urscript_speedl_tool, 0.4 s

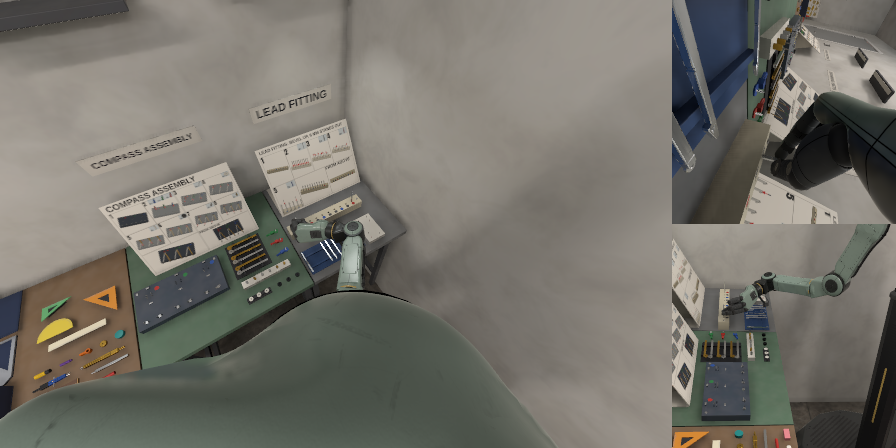R -157 819 548, -52 40 75, -85 -14 -51, 0, tips 21 46 148, 22 66 150, 8 53 80, -13 50 71. Base. Head 14 56. Camera 1689, 0 83 56, 100 0 0

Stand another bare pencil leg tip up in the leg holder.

speedl(in_tool([0.006, 0.002, 0.004, 0.00, 0.00, 0.00]), a=5)
rq_move(255)
set_thumb([-0.004, -0.013, 0.003])
set_index([-0.001, 0.016, 0.005])
set_middle([0.000, -0.001, -0.001])
set_ring([0.000, 0.000, 0.000])
set_base([0.000, 0.000, 0.000])
set_head([0.00, 0.00])
